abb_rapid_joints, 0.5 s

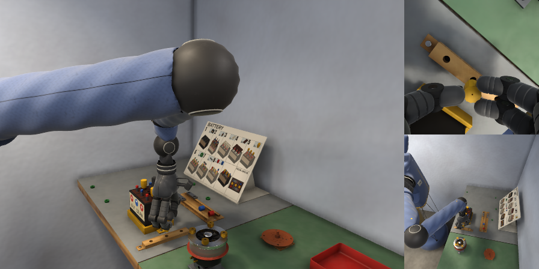R joints 117 64 -127 128 -73 1 -50, 563 -403 55, -1 0 -100, -94 -34 1, 12, tips 0 -19 158, 15 15 160, -15 14 160. Torso joints 684. Base. Camera -54 -1042 558, 76 61 -23, 63 -78 1
MoveAbsJ [116.8,64.4,-127.5,127.8,-73.2,1.1,-49.7], vmax, fine, tool0;
g_MoveTo 11.6;
Set_thumb [0.0,-19.4,157.9];
Set_index [15.2,15.0,160.5];
Set_middle [-15.2,14.3,160.1];
Set_torso [684.0];
Set_base [0.0,0.0,0.0];

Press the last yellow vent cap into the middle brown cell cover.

MoveAbsJ [122.0,60.1,-124.7,128.7,-76.4,8.5,-41.8], vmax, fine, tool0;
g_MoveTo 0.0;
Set_thumb [0.0,-15.0,156.1];
Set_index [15.2,10.2,158.3];
Set_middle [-15.2,9.7,157.9];
Set_torso [682.9];
